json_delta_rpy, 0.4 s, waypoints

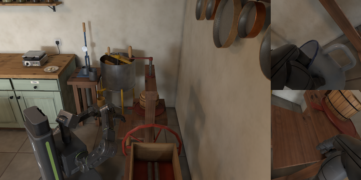R 392 -154 722, 0 0 -100, 100 0 0, 81, tips 13 -10 103, 18 89 104, 3 90 105, -11 90 102, -24 88 86. L 580 263 409, 26 -11 -96, -90 34 -29, 0, tips 14 -29 103, 18 -39 105, 4 -37 102, -10 -37 102, -23 -50 91. Camera -366 -1168 1730, 59 63 -50, 73 -68 0

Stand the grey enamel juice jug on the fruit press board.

{"right": {"position": {"x": -0.1, "y": -0.2, "z": 0.0}, "rotation": {"roll": 0.1, "pitch": -0.1, "yaw": 0.0}}, "left": {"position": {"x": -41.4, "y": -50.2, "z": 165.7}, "rotation": {"roll": -0.4, "pitch": 1.3, "yaw": -6.6}, "thumb": {"thumb_x": 3.0, "thumb_y": -37.0, "thumb_z": -23.0}, "index": {"index_x": -4.8, "index_y": 25.8, "index_z": -16.9}, "middle": {"middle_x": 0.0, "middle_y": 7.0, "middle_z": -5.0}, "ring": {"ring_x": 1.3, "ring_y": 4.6, "ring_z": -2.6}, "little": {"little_x": 0.8, "little_y": -0.7, "little_z": 0.1}}}
